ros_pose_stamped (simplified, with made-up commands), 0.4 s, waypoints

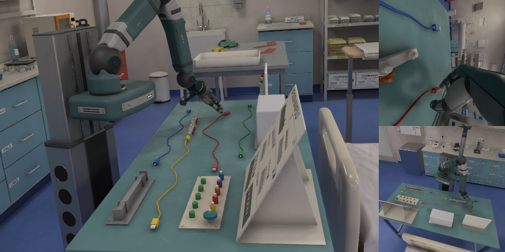R 261 495 37, 62 24 -75, -36 93 -1, 23, tips 15 21 125, 15 73 125, 6 44 74. Base. Camera 1035 -1273 554, -45 85 -29, 89 44 -8
pose: {position: {x: 0.2611, y: 0.4953, z: 0.0366}, orientation: {x: -0.174, y: 0.919, z: 0.063, w: 0.348}}
gripper: {position: 0.0226}
thumb: {thumb_x: 0.0155, thumb_y: 0.0206, thumb_z: 0.1248}
index: {index_x: 0.0150, index_y: 0.0727, index_z: 0.1253}
middle: {middle_x: 0.0062, middle_y: 0.0435, middle_z: 0.0743}
base: {forward: 0.0000, left: 0.0000, turn_left: 0.000}

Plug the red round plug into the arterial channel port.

pose: {position: {x: 0.2673, y: 0.5204, z: 0.0303}, orientation: {x: -0.213, y: 0.906, z: 0.046, w: 0.364}}
gripper: {position: 0.0225}
thumb: {thumb_x: 0.0153, thumb_y: 0.0205, thumb_z: 0.1247}
index: {index_x: 0.0148, index_y: 0.0725, index_z: 0.1253}
middle: {middle_x: 0.0061, middle_y: 0.0435, middle_z: 0.0745}
base: {forward: 0.0000, left: 0.0000, turn_left: -0.001}
